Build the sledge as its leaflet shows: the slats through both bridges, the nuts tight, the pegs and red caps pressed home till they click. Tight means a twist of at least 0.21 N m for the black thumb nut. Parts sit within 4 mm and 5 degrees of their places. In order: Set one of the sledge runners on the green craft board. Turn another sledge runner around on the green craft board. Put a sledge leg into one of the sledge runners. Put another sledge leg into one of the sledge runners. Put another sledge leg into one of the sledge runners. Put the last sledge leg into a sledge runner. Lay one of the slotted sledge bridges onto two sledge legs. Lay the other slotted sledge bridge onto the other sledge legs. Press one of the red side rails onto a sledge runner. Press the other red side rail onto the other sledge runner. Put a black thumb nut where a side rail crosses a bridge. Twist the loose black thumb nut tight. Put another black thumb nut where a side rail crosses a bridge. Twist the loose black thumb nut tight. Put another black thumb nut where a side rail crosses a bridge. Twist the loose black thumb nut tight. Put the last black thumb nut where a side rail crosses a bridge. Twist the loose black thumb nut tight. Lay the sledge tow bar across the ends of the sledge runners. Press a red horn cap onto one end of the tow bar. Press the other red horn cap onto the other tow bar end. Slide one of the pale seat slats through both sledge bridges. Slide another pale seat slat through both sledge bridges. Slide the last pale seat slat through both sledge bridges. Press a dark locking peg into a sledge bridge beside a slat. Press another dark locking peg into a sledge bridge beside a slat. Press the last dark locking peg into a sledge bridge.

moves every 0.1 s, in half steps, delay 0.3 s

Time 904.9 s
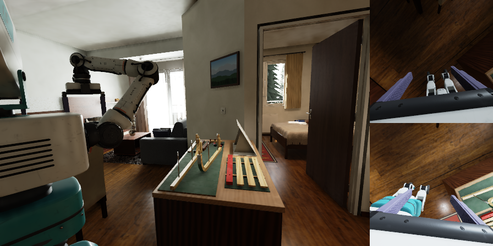C508 R388521444500600500577500563128e462470438 L300522437500600500577500563128e303471360

L501500498 B547499465
B545499467
B542499469
B539499471
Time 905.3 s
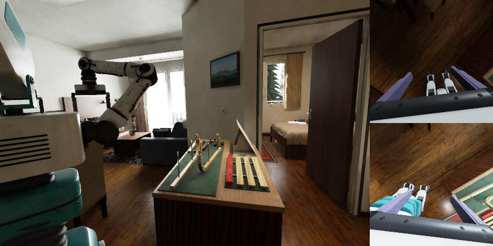C508 R386521462500600500584500554128e458470448 L297522466500600500584500554128e291471390

B536499473
B534499475
B530499477
B527500480
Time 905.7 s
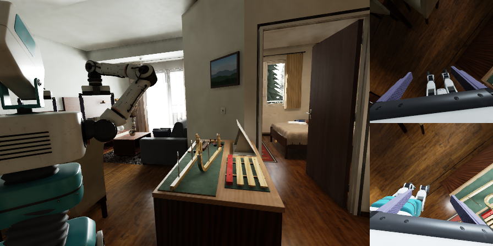C508 R385521477500600500589500545128e456470456 L298522489500600500589500546128e284471414

B524500482
R498500499 L499498497 B521500485
B517500487
B514500490
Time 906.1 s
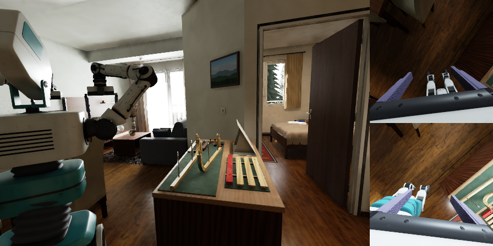C508 R386521487500600500592500539128e455470462 L299522505500600500592500539128e280471432

B511500492
B508500494
hold
hold
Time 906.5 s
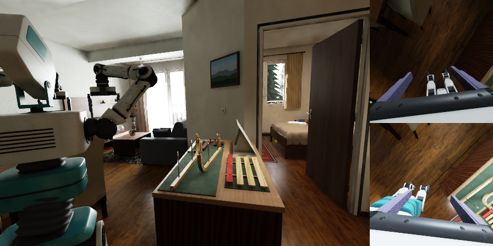C508 R386521493500600500593500536128e454469465 L300522514500600500593500536128e279471443

hold
hold
hold
hold
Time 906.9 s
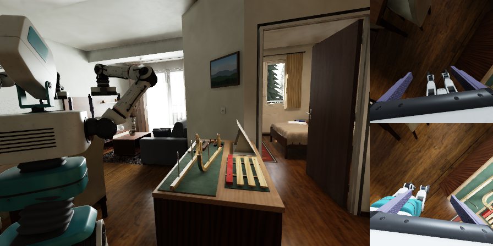C508 R386521494500600500594500535128e454469466 L301522516500600500594500535128e278471446

B503500498
B508500493
B515500487
B522500481
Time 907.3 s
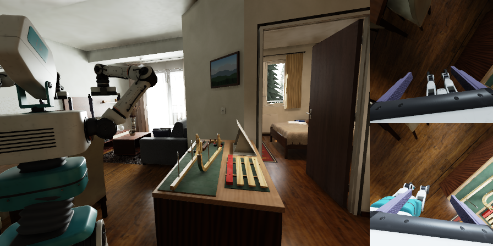C508 R386521494500600500594500535128e454469466 L301522516500600500594500535128e278471446

B528499476
B533499470
B538499466
R502500501 B544498461
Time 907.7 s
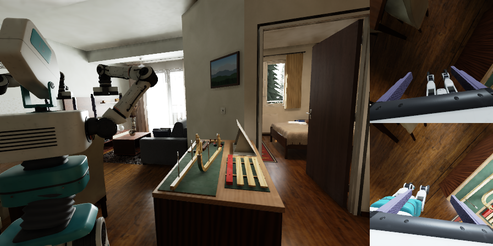C508 R388521499500600500595500531128e454469468 L303522525500600500595500531128e278471454

L501502503 B549498457
B554498453
B557497449
B561497446
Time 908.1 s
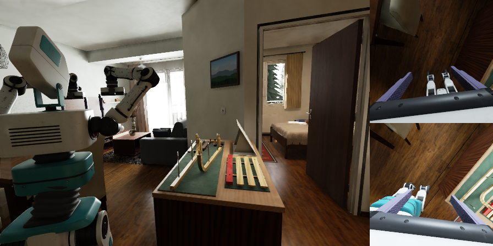C508 R394520515500600500598500518128e456470475 L313522551500600500598500518128e279471486

B564497444
L502500501 B567497441
B568496439
B570496438
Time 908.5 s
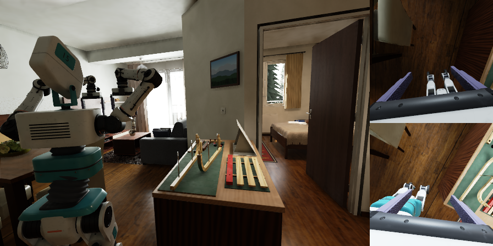C508 R404521533500600500600500502128e459470484 L331522583500600500600500502128e286471524

B571496438
B571496437
B571495437
B570495438
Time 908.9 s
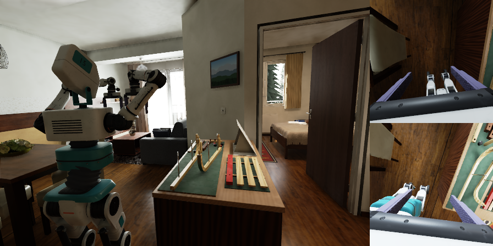C508 R417521550500600500599500485128e463470491 L354522611500600500599500485128e297471556

B569496439
B567497441
B565497443
B561497446
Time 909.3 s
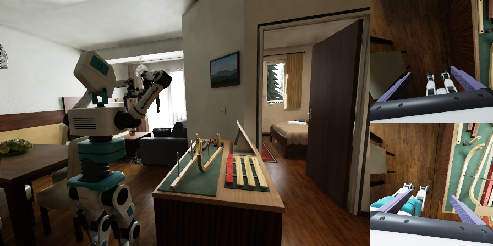C508 R436521566500600500594500466128e469470500 L385522638500600500594500466128e320471595

B558497449
B554498452
B549498456
B544498461
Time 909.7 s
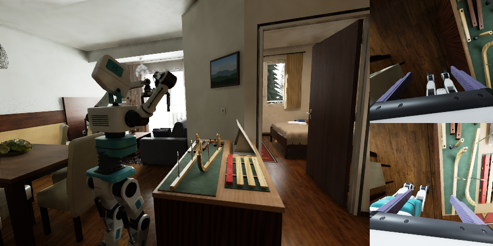C508 R455521578500600500587500450128e477470507 L418522657500600500587500451128e346471627

B539499465
B534499470
L497498501 B528499475
B522500481
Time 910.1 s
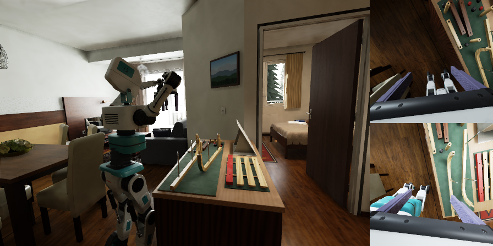C508 R473521584500600500579500439128e484470511 L447522668500600500579500439128e375471651

R498500499 B516500486
L496500499 B510500492
hold
B500500499
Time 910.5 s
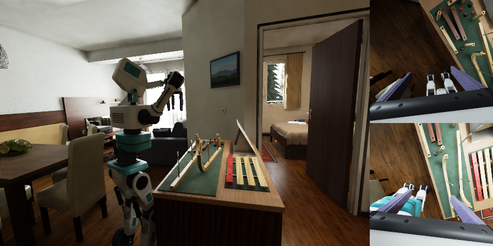C508 R480521586500600500575500434128e487470513 L459522672500600500575500434128e386471658

B501500499
B503500498
B504500497
B504500496
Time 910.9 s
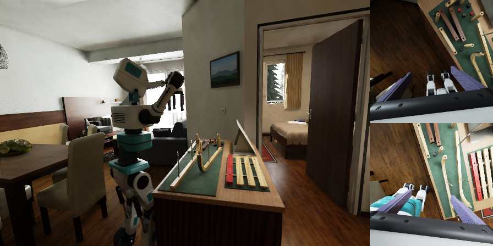C508 R481521586500600500574500433128e488469513 L461522672500600500575500433128e388471660

B505500495
B506500495
B507500494
B507500494
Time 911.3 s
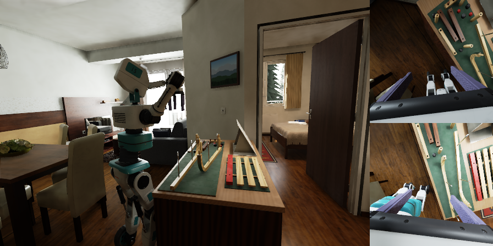C508 R482521587500600500574500432128e488469514 L463522673500600500574500433128e390471661

B508500493
B508500492
B509500492
B510500492
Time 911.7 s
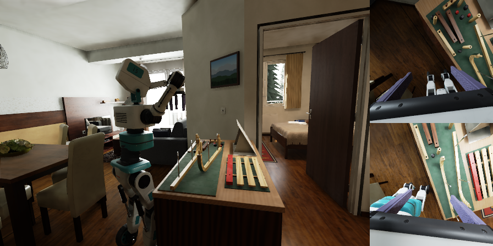C508 R484521587500600500573500431128e489469514 L467522674500600500573500431128e393471663

B510500492
B510500491
B510500491
B510500491
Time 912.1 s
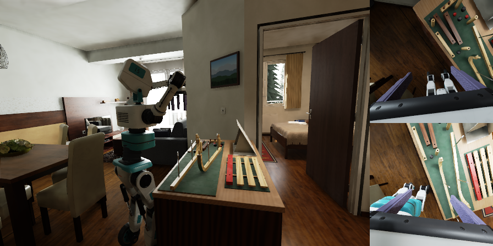C508 R488521588500600500571500429128e490469514 L472522675500600500571500429128e398471666

B511500491
B511500490
B510500490
B510500491
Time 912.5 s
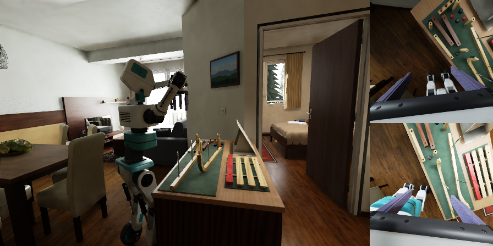C508 R491521589500600500569500427128e492469515 L478522676500600500569500428128e404471669

B510500492
B510500492
B509500492
B509500492
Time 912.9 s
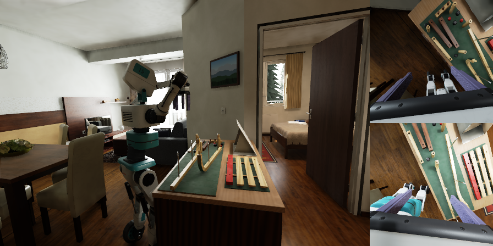C508 R495521589500600500567500425128e493469516 L484522677500600500567500426128e410471672

B508499492
B508499493
B507500494
B506501495
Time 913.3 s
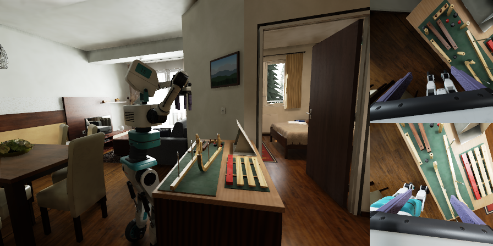C508 R498521589500600500565500424128e495469516 L490522677500600500565500424128e415471675

B505500495
B505500496
B504500497
B503500497
